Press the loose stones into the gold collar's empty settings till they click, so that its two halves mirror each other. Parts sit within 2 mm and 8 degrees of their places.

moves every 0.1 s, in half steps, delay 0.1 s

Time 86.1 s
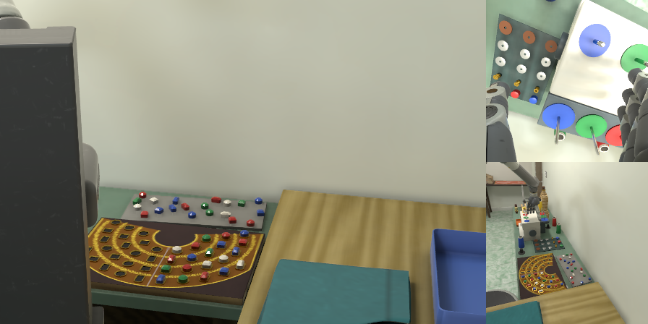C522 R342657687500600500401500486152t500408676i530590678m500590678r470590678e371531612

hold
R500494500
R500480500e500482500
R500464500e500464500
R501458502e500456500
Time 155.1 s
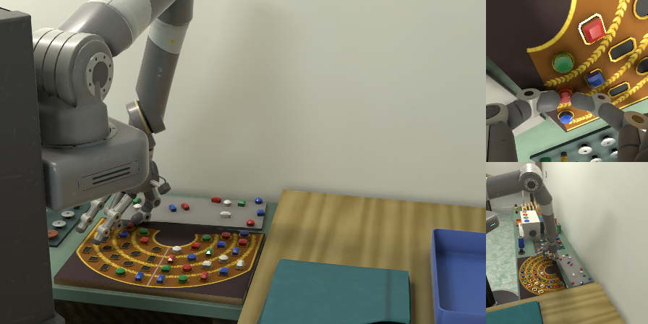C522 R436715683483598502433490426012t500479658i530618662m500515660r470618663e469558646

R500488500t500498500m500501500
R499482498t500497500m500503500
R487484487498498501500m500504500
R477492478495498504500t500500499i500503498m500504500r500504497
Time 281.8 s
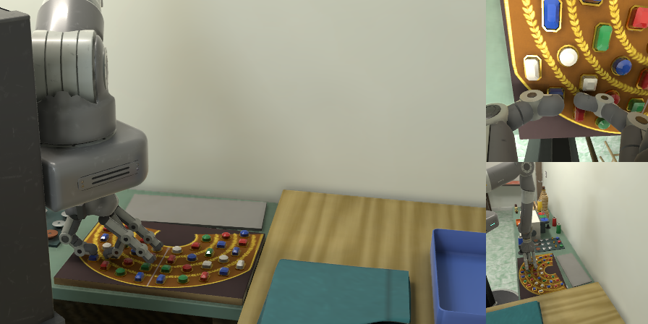C522 R425716645511599499598489484011t500484650i530625657m500519661r470624657e424548650

R513522497t500484514m500505500
R513506497t500476513m500512500
R513488500t500473512
R516468513t500472510
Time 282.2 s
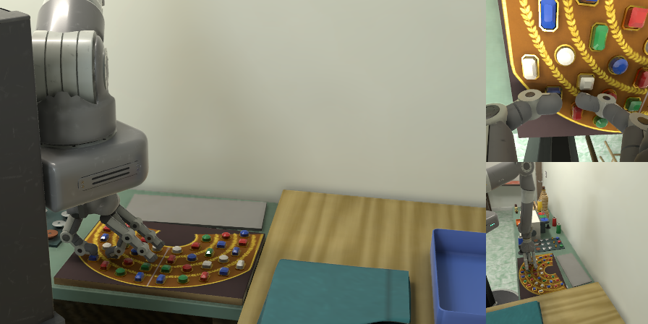C522 R426714645511599498598489484020t500480654i530625657m500523661r470624657e424547650

R523452528500504497500t500476507
R544448545500510500500t500497499
R562452558500516503500t500509495
R568454569501518504500t500513495
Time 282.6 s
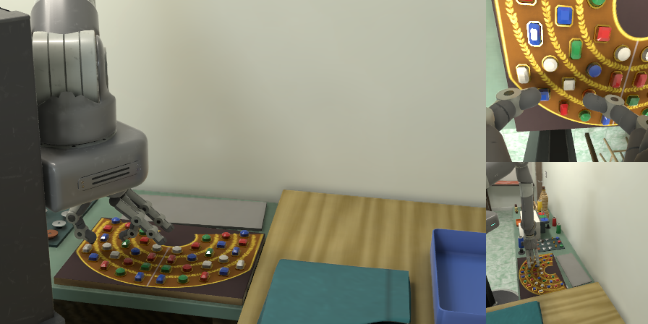C522 R433705651511599498597489481053t500454663i530625657m500530661r470624657e416539644

R566456570502520506500
R568460569502520506500t500505498
R568466566501516504500
R557476555500510503500
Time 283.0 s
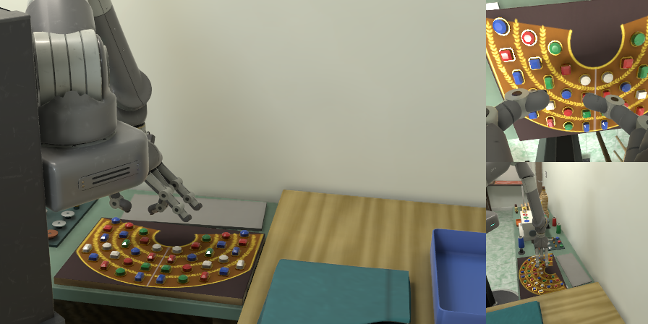C522 R448695665506600498594494466041t500466658i530625657m500531661r470624657e412536642

R540486540500506500500
R522494521
hold
hold
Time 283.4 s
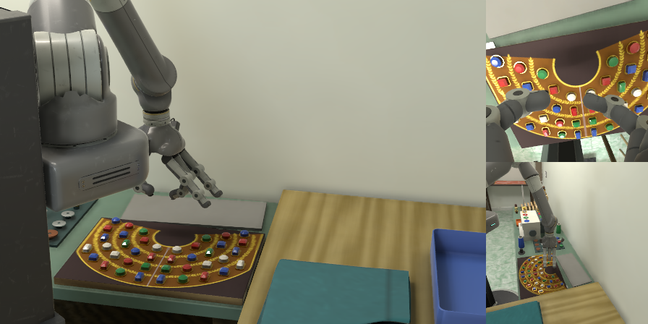C522 R457692674505600497592495461040t500467658i530625657m500531661r470624657e414538643

hold
hold
hold
R498502501
hold
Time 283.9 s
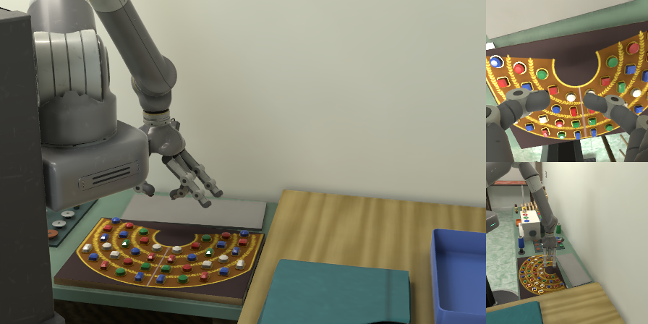C522 R457692674505600498592495461040t500467658i530625657m500531661r470624657e414538644

hold
hold
hold
hold
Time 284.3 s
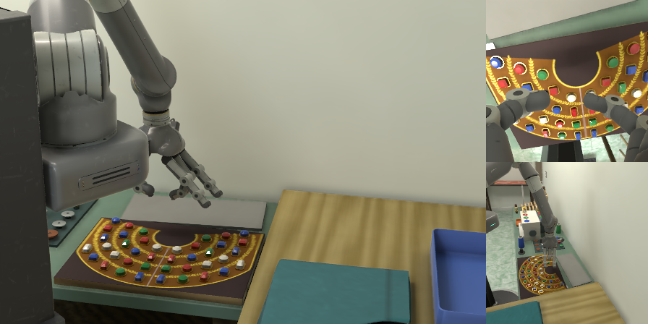C522 R457692675505600498592494461040t500467658i530625657m500531661r470624657e414538644

hold
hold
hold
hold
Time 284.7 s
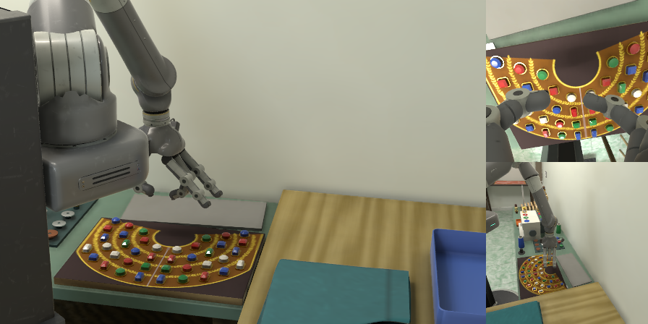C522 R457692675505600498592495461040t500467658i530625657m500531661r470624657e414538644

done
